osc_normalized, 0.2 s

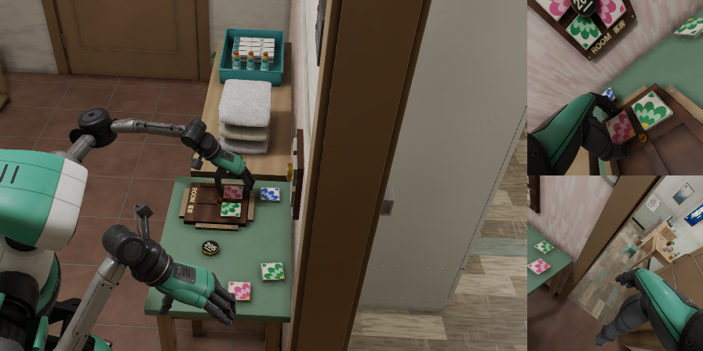R 535 -253 285, 0 0 -100, 100 0 0, 96, tips 15 -12 123, 21 106 124, 4 106 125, -13 107 122, -28 104 102. L 616 344 34, 2 1 -100, -99 10 -2, 62, tips 15 -9 124, 24 -86 125, 6 -86 125, -10 -41 57, -22 -41 52. Base. Camera 590 -869 1138, 7 75 -65, 100 -6 3

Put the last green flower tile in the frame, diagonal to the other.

[0.000, 0.000, 0.000, 0.000, 0.000, 0.000, -1.00, 0.000, 0.000, 0.000, 0.000, 0.000, 0.000, 0.000, 0.000, 0.000, 0.000, 0.000, 0.000, 0.000, 0.000, 0.000, 0.001, -0.006, 0.059, 0.000, 0.000, 0.000, -0.45, 0.000, 0.006, 0.000, 0.000, 0.000, 0.000, 0.000, 0.000, 0.000, 0.000, 0.000, 0.026, 0.002, 0.004, 0.018, 0.000, 0.000, 0.000]
